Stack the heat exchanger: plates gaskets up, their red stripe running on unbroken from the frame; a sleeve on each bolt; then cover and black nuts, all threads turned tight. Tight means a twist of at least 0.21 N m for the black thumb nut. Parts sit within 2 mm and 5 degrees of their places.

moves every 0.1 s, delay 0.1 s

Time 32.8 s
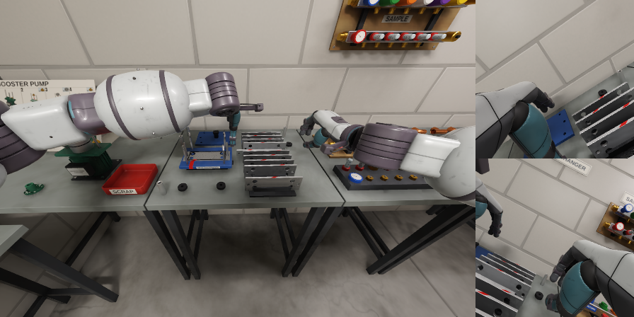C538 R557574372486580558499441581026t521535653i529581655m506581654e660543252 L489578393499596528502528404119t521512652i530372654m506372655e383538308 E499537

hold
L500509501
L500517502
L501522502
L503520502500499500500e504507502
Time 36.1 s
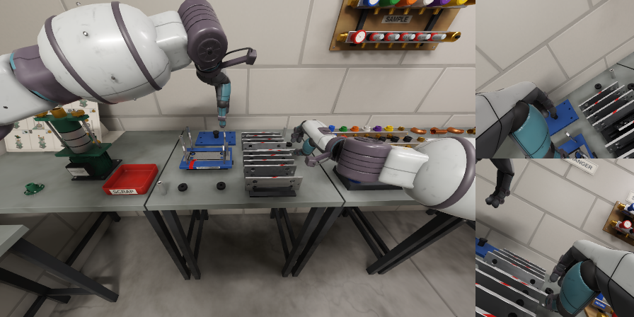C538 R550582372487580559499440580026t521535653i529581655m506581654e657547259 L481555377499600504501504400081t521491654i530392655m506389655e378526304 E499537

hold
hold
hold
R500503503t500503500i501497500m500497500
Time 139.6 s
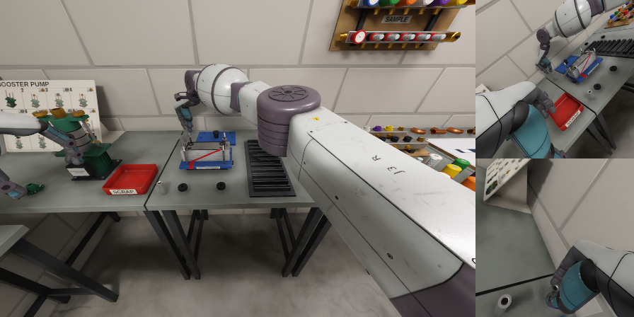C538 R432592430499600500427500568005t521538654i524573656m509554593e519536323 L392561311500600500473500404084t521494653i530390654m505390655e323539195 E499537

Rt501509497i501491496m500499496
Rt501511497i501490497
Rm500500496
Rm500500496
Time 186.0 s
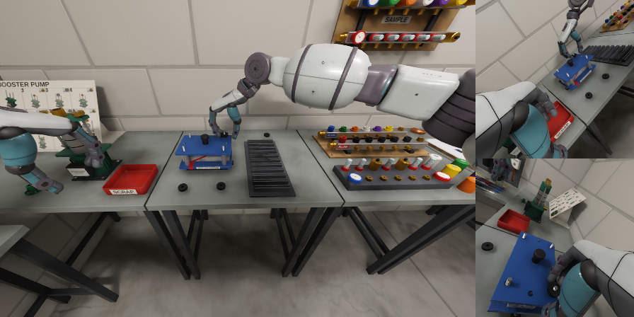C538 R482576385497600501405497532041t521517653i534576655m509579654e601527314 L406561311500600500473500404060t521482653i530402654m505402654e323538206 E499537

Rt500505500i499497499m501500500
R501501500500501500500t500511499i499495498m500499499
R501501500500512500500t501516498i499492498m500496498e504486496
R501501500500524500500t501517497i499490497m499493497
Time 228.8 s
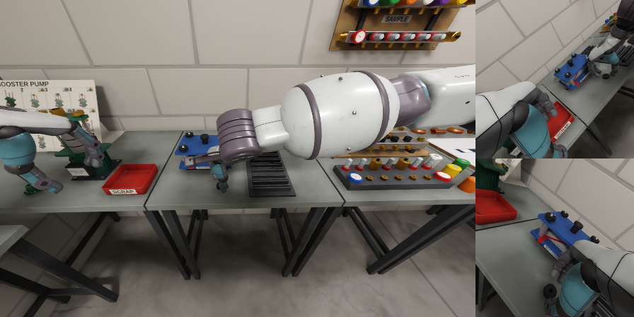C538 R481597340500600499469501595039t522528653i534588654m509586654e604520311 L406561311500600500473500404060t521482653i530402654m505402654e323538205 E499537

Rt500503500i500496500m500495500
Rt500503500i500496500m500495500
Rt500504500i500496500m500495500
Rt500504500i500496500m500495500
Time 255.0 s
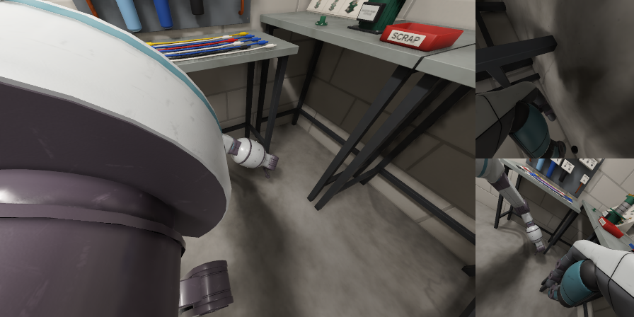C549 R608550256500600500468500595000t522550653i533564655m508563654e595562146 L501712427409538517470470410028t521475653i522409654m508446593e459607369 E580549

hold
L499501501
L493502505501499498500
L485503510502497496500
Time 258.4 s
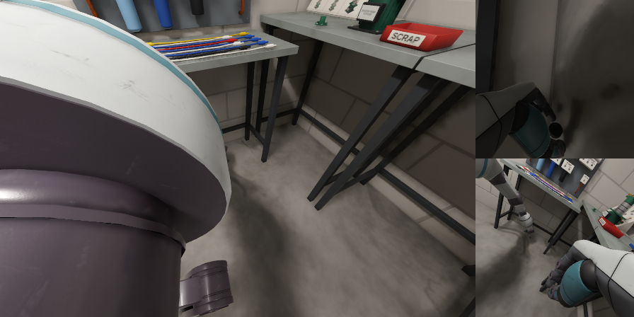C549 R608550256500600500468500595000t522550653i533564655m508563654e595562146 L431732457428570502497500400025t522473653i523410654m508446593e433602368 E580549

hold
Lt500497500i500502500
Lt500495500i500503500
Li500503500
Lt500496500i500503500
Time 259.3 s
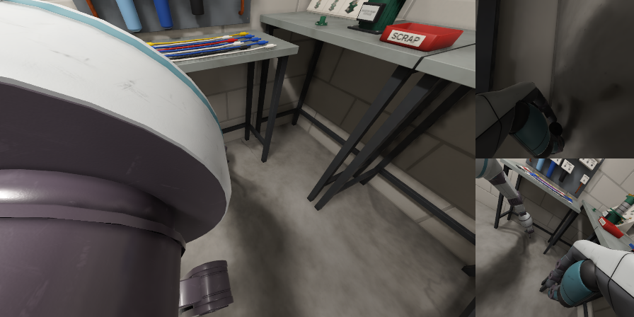C549 R608550256500600500468500595000t522550653i533564655m508563654e595562146 L431732457428570502497500400014t522465653i523416654m508446593e433602368 E580549

Lt500496500i500503500
Lt500499500i500501500
Lt501494498i501506498m500500497
Lt501489496i501511497m500501496
Lt502487496i502512497m500501496
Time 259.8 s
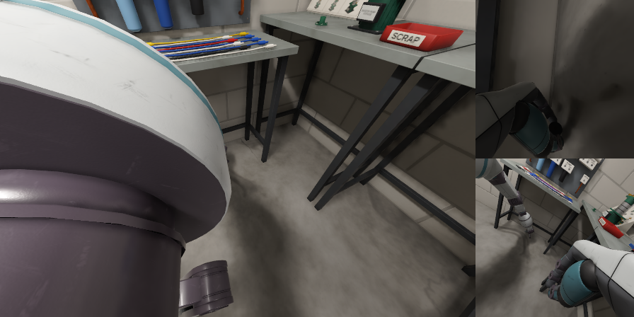C549 R608550256500600500468500595000t522550653i533564655m508563654e595562146 L431732457428570502497500400012t521463653i523417654m509446592e433602368 E580549

Lt501488497m500500496
Lm500500496
Lm500500496
Lm500500496
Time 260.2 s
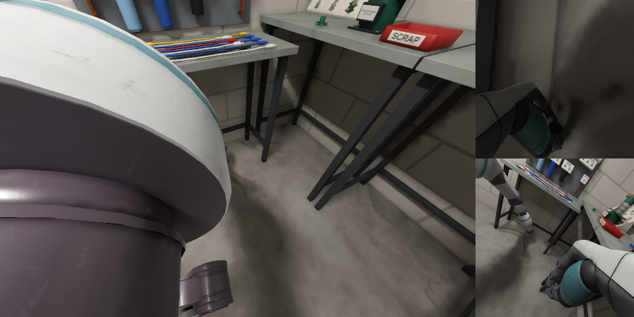C549 R608550256500600500468500595000t522550653i533564655m508563654e595562146 L431732457428570502497500400010t521462652i523418654m509446586e433602368 E580549

hold
Lm500500496
hold
hold
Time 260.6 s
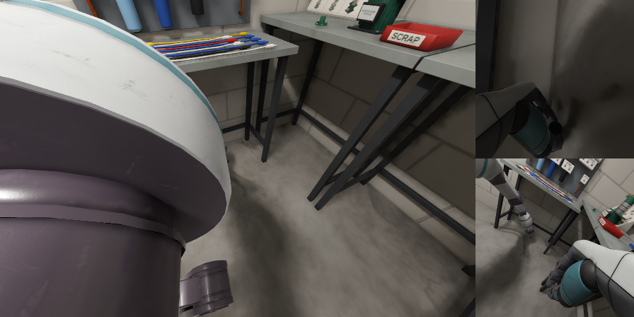C549 R608550256500600500468500595000t522550653i533564655m508563654e595562146 L431732457428570502497500400010t521462652i523418654m509446582e433602368 E580549

Lm500499498
L501497500
L503493500
L504490500
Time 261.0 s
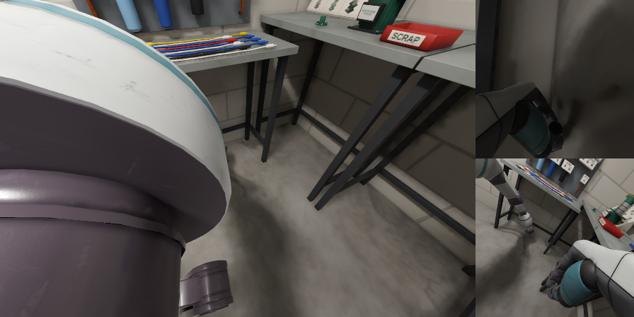C549 R608550256500600500468500595000t522550653i533564655m508563654e595562146 L431731457428570502497500400010t521462652i523418654m509445579e433602368 E580549

L505489500
L504491501
hold
hold
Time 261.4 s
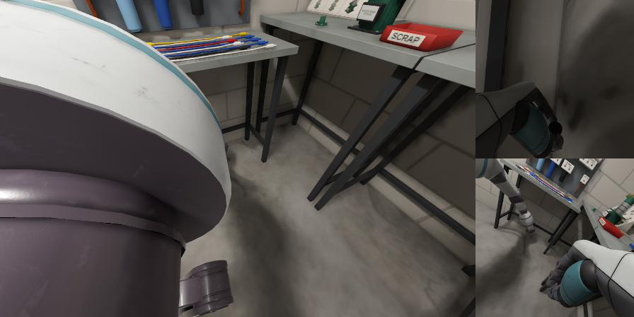C549 R608550256500600500468500595000t522550653i533564655m508563654e595562146 L433727457428570503497500400010t521462652i523418654m509445579e431598371 E580549

hold
hold
L509496498500501501500
L520492495500501503500
L531488492499502504500
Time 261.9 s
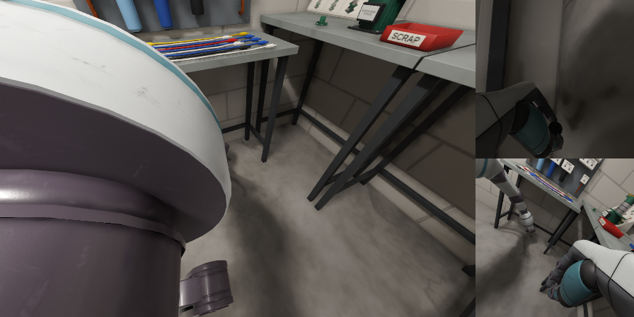C549 R608550256500600500468500595000t522550653i533564655m508563654e595562146 L436727457428569503496500400010t521462652i523418654m509445579e431597371 E580549

L539487489499503505500
L545487486498504507500e517500505
L549490483497505509500e522506502
L551493482496506511500e527513498
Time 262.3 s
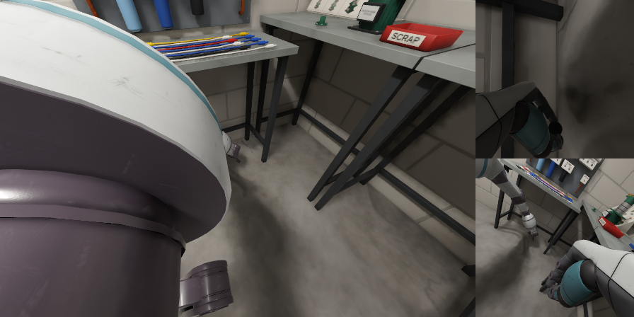C549 R608550256500600500468500595000t522550653i533564655m508563654e595562146 L453721452422563506491497400010t521462652i523418654m509445579e435596373 E580549

L553496479495507513500e531518494
L553496478494507512500e532517494
L552495476494507511500t502489497m500499500
L550492475493508509500
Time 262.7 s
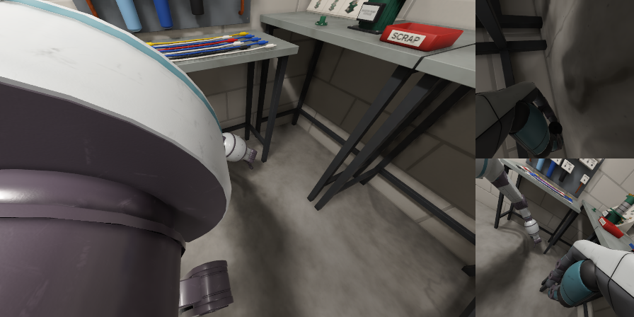C549 R608550256500600500468500595000t522550653i533564655m508563654e595562146 L475718443413549510482487403010t521462652i523418654m509445579e447602371 E580549

L548491472492508507500
L546488470492508505500
L544487467491508504500
L543485466490508502500
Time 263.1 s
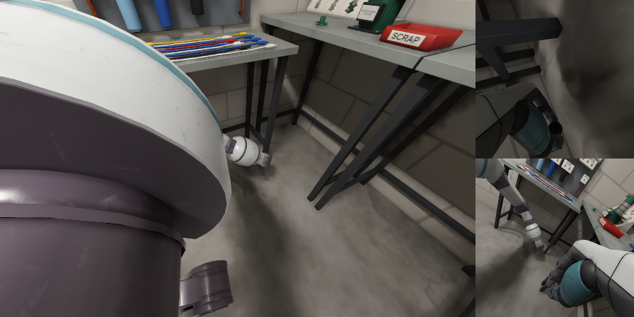C549 R608550256500600500468500595000t522550653i533564655m508563654e595562146 L498712429411542517470472409011t522462652i523418654m509444579e457605370 E580549

L541484465490508501500
L539483464489508500500e507494505
L538482462488507499500
L536481462487507498500
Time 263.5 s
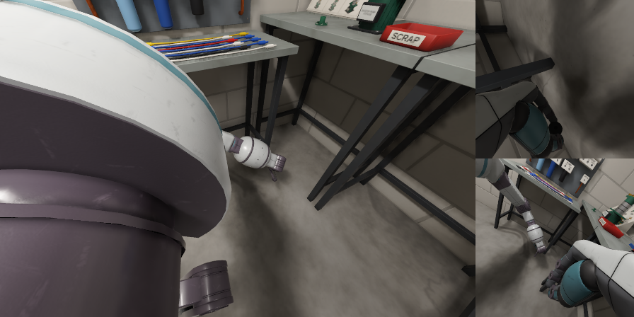C549 R608550256500600500468500595000t522550653i533564655m508563654e595562146 L516705413413545521459458419011t522462652i523418654m509444579e459603372 E580549

L535481460487507496500
L534480460487506496500
L533479460487506496500
L532478459486506495500e504495504
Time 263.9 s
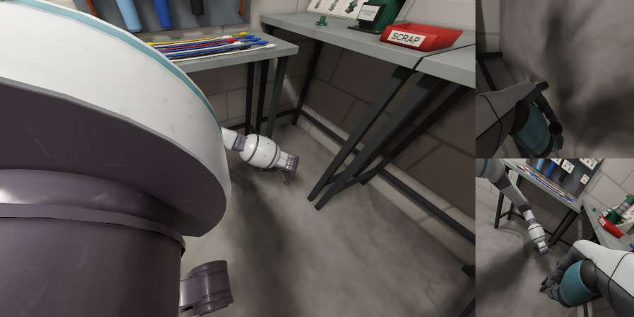C549 R608550256500600500468500595000t522550653i533564655m508563654e595562146 L529698398417552521449448431011t522462652i523418654m509444579e460602373 E580549

L531478459486507494500e504495504
L531477460486507494500e505497502
L530476460486506495500
L530475459485506494500
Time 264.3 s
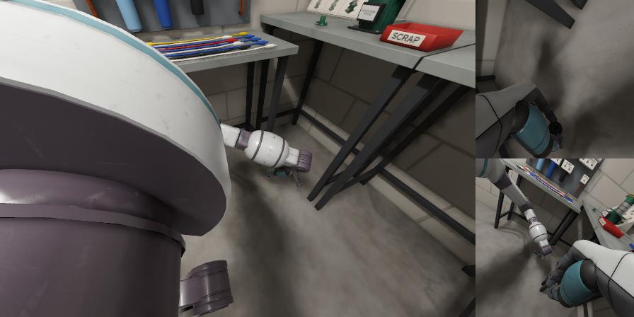C549 R608550256500600500468500595000t522550653i533564655m508563654e595562146 L543689380424563519438440449011t522462652i523418654m509444579e461600374 E580549

L529475459485507494500
L528475459486507494500
L527474458486506493500
L525475457485506493500
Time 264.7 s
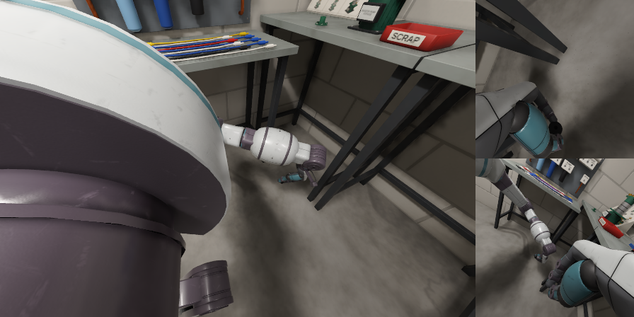C549 R608550256500600500468500595000t522550653i533564655m508563654e595562146 L558677359433574512427438472011t522462652i523418654m509444579e465602373 E580549

L523475457486506493500
L521475455486506493500e507505496
L520475454486506492500
L518476454487506492500
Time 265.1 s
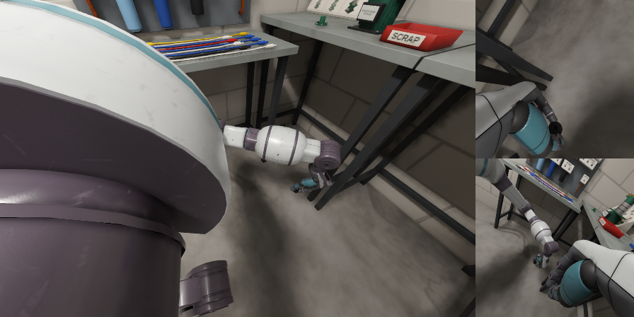C549 R608550256500600500468500595000t522550653i533564655m508563654e595562146 L566667342441581505419442490011t522462652i523418654m509444579e468604371 E580549

L516477453487506492500
L516477452487505492500
L514477452487505492500
L514477452487505492500
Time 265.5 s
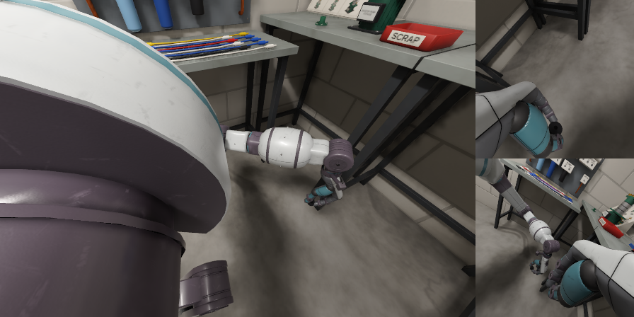C549 R608550256500600500468500595000t522550653i533564655m508563654e595562146 L575656318453588493412454509011t522462652i523418654m509444579e472609366 E580549

L514477453487505491500
L514478452487505491500
L513478452487506492500
L514478453487506492500
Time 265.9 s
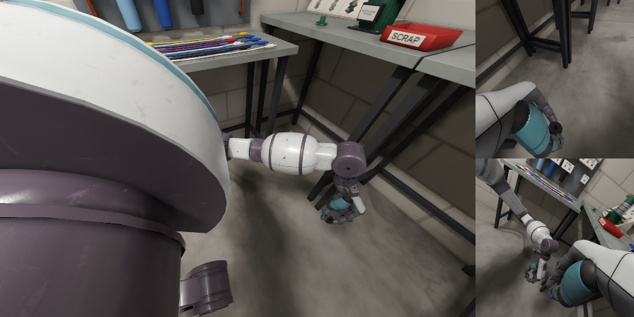C549 R608550256500600500468500595000t522550653i533564655m508563654e595562146 L581646297463591480408468524011t522462652i523418654m509444579e476616360 E580549

L514478452488505492500
L514478452488505492500
L513478453487506491500
L513479454487506492500
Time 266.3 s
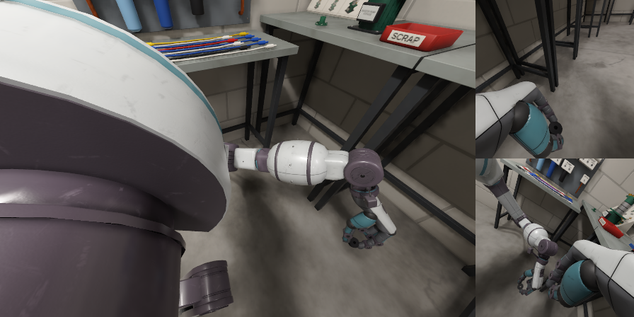C549 R608550256500600500468500595000t522550653i533564655m508563654e595562146 L588637276472590466408485537011t522462652i523418654m509444579e483623351 E580549

L512481457489505493500
L510485467491504494500
L507489478494502495500
L504495489
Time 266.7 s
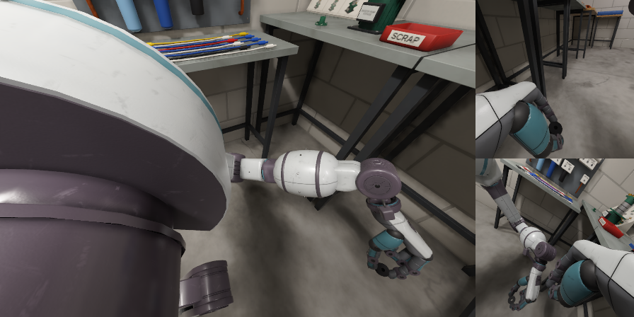C549 R608550256500600500468500595000t522550653i533564655m508563654e595562146 L593630260478587457410499544011t522462652i523418654m509444579e488627343 E580549

L501499497498500499500
L500500500
hold
hold
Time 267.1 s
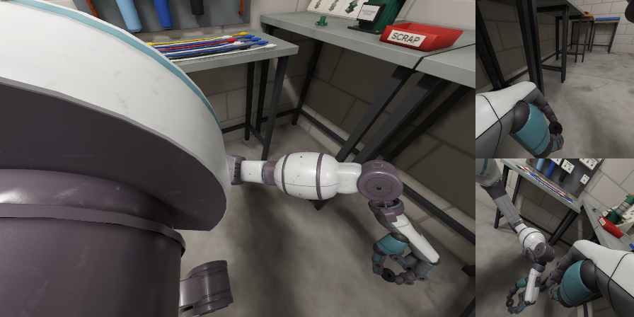C549 R608550256500600500468500595000t522550653i533564655m508563654e595562146 L593629259478587455410500544011t522462652i523418654m509444579e488628343 E580549

R500498500 L499498500
R500494500e499500505 L499494500e501493503
R499489500e498498508 L500489500e502487504
R499484500e498492507 L500484500e502483504
R500479500e498486506 L500479500e503480504
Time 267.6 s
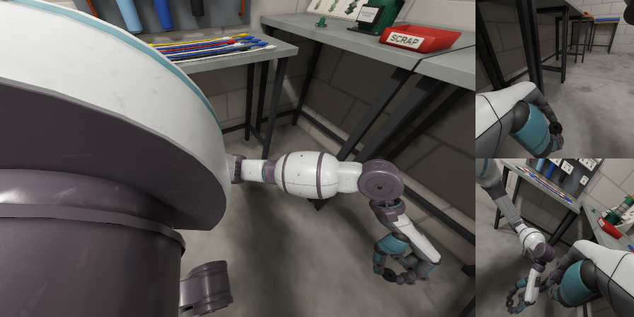C549 R608549257500600501468500595000t522550653i533564655m508563654e595563148 L593628259478587455410500544011t522462652i523418654m509444579e489627344 E580549

R500474500e498481507 L500474500e504478504
R499473500e497480507 L500473500e503477503
R499475500e496479505 L500475500e502477502
R499479499e495480502 L500479500e499478500
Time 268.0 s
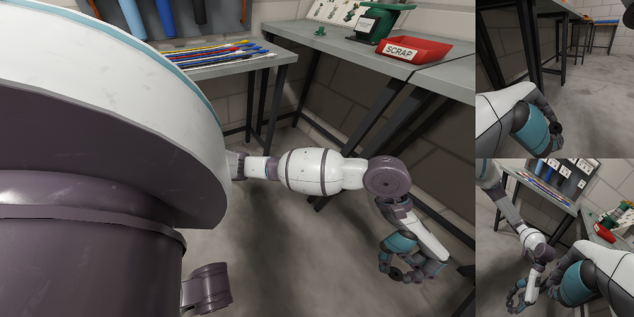C549 R610546257500600501468499595000t522550653i533564655m508563654e596563151 L595625260478587455410500544011t522462652i523418654m509444579e492625346 E580549

R500480499e494480502 L500480500e498477500
R500479500500500499500e494479503 L500479500e498476500
R500478501e494478503 L500478500e499475500
R499477501e494477503 L500478500500500499500e499475499
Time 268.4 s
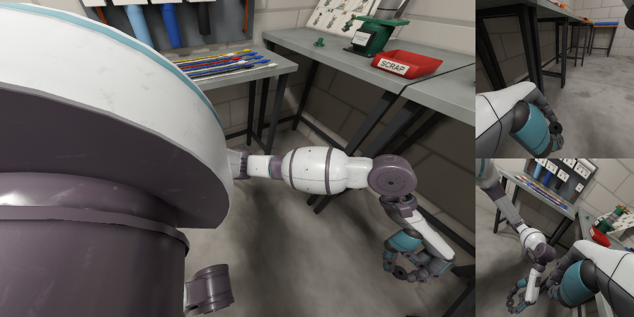C549 R613546257501600501468500595000t522550653i533564655m508563654e596562153 L598625260478587455410500544011t522462652i523418654m509444579e495623347 E580549

R500479500e494478502 L500479500e498475499
R500479500e494478501 L500479500e498475499
R500480500e494478501 L500480500e498475499
R500480500e493479501 L500480500e498476498
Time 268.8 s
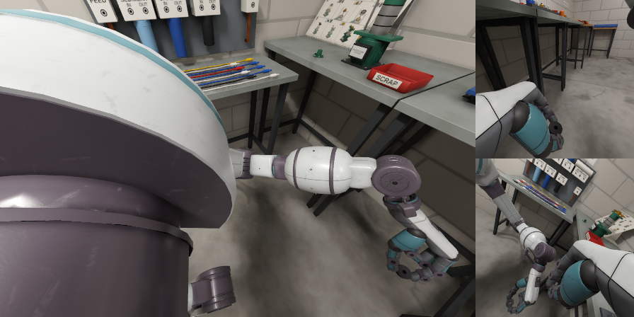C549 R616547258501600501468500595000t522550653i533564655m508563654e598564155 L601626261479587455410501544011t522462652i523418654m509444579e497624347 E580549

R500480500e493479501 L500479500e498476498
R500480500e493478501 L500480500e498475499
R500480500e493479501 L500480501e498475499
R501480500e494479502 L500480501e498476499
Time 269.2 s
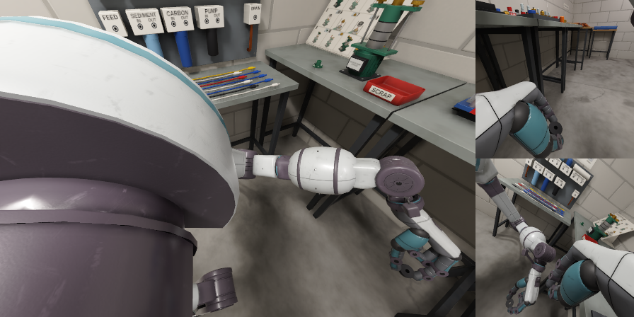C549 R620549259501600501468500595000t522550653i533564655m508563654e598564156 L605628262479587455410501544011t522462652i523418654m509444579e500623347 E580549

R501480500e494479502 L500480500e499476498
R500482500e494480501 L500482500e499476498
R500482500e494480502 L500482500e499476498
R501481500e494480502 L500481500e499477498
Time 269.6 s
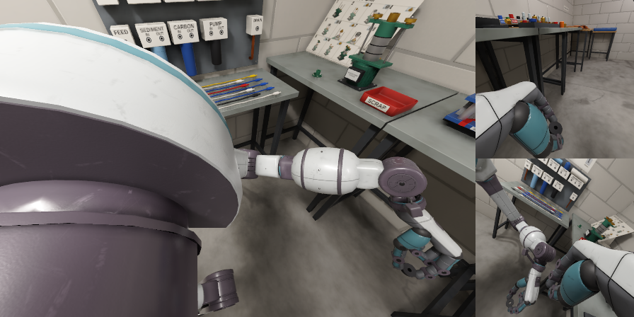C549 R623551259501600501468500595000t522550653i533564655m508563654e599566158 L609630262479587455410501544011t522462652i523418654m509444579e502623347 E580549

R500481500e495480503 L500481500e499477499
R500482500e495481503 L500482500e499477499
R501483500e495482503 L500483500500500501500e499478499
R501486500e494484502 L500485500e498479498
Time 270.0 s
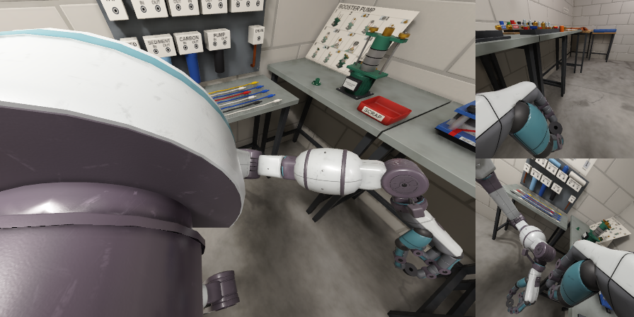C549 R627552260501600501468500595000t522550653i533564655m508563654e599567159 L612632263479587455410501544011t522462652i523418654m509444579e505623347 E580549

R501491500500500501500e495489502 L500490500e497483498
R501495500e497495503 L500495500e498490499
Re499500503
L500500500
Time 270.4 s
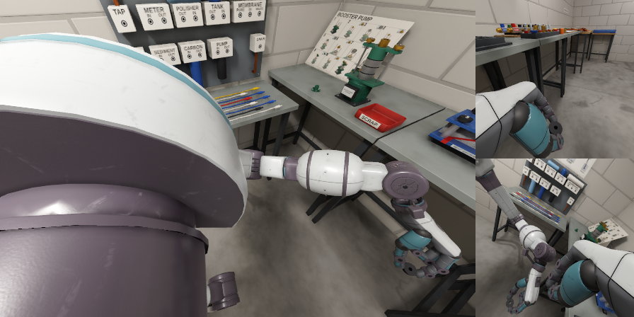C549 R629556260500600501468499595000t522550653i533564655m508563654e600571161 L614635263478587455410500544011t522462652i523418654m509444579e506625347 E580549

hold
R499498500
hold
E496500
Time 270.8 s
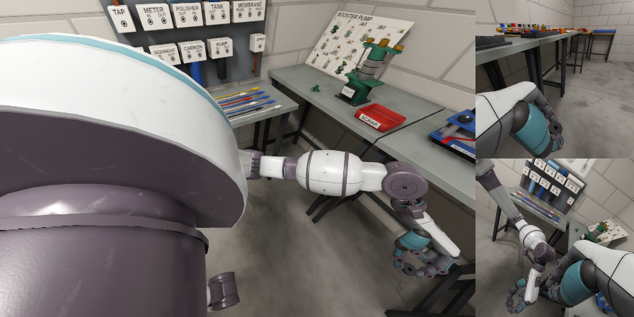C549 R629555260500600501468500595000t522550653i533564655m508563654e600571161 L613635263478587455410500544011t522462652i523418654m509444579e505625347 E580549

E479497
E452494
E419489
E389485
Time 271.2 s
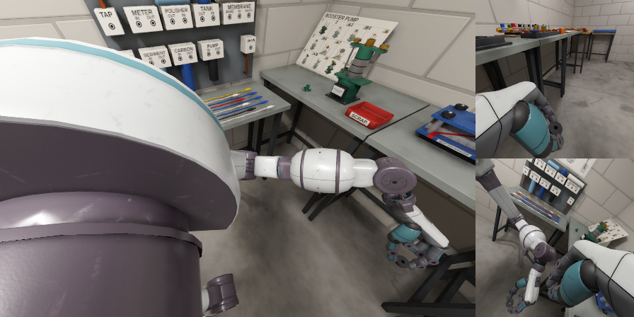C548 R626556270500600501461500592000t522550653i533564655m508563654e604571169 L610635272482587454407500537011t522462652i523418654m509444579e496625347 E575548

E365481
E350479
E344478
E347479
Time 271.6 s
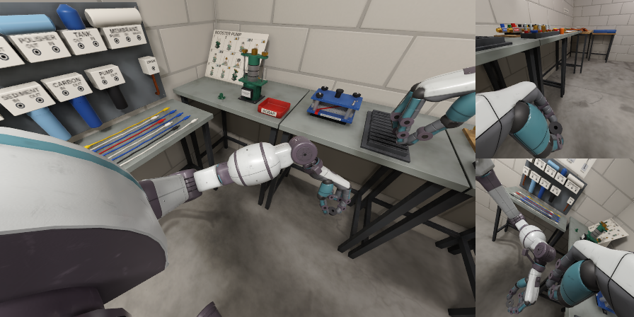C544 R586557330500600500420500559000t522550653i533564655m508563654e619573231 L572637323508587451401500485011t522462652i523418654m509444579e435627331 E545544

E360480
E383484
E413488
E447493
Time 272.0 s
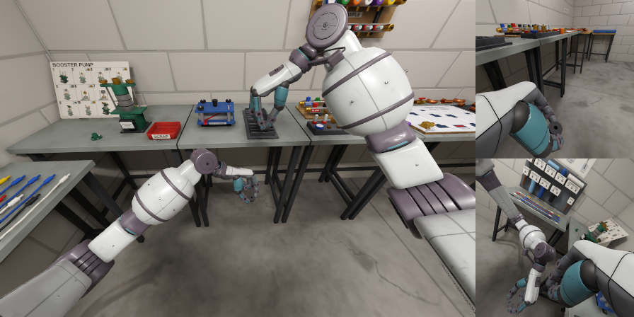C539 R509559362500600500400500501000t522550653i533564655m508563654e593575302 L501639349535587465429500430011t522462652i523418654m509444579e386629275 E509539

hold
hold
hold
hold
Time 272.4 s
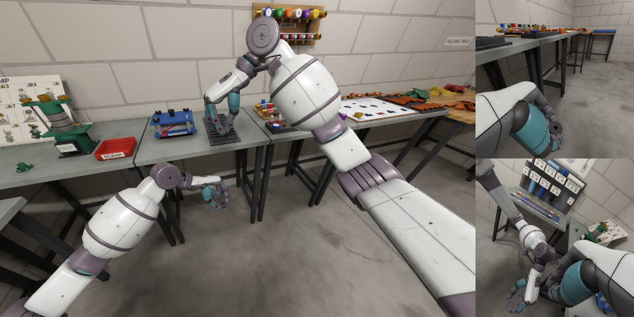C538 R483560362499600500401500483000t522550653i533564655m508563654e577576318 L478639348541587472443500418011t522462652i523418654m509444579e378629254 E499537

hold
hold
L498492498500497499500t502490498i501512497
L496484496499494498500
L494473492499491497500
